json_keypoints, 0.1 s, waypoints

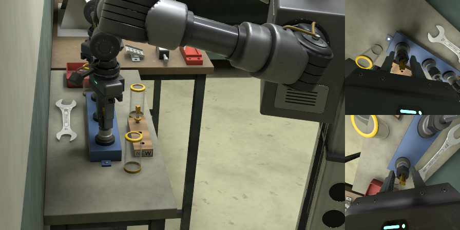R 589 -56 100, 0 0 -100, 45 89 0, 42. L 514 172 101, 0 0 -100, 59 -81 0, 42. Base. Camera 211 1352 786, 10 -87 -48, -99 -15 7
{"right": {"points": [588.9, -55.8, 219.6, 574.5, -83.5, 99.6, 602.7, -27.9, 99.5]}, "left": {"points": [513.8, 171.8, 220.8, 532.4, 146.9, 100.8, 495.7, 197.3, 100.8]}, "base": [0.0, 0.0, 0.000]}

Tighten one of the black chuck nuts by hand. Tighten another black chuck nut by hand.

{"right": {"points": [588.9, -55.5, 219.6, 603.8, -82.9, 99.6, 573.3, -28.5, 99.6]}, "left": {"points": [513.6, 171.6, 220.1, 544.9, 173.1, 100.1, 482.6, 170.7, 100.1]}, "base": [0.8, 0.0, 0.000]}
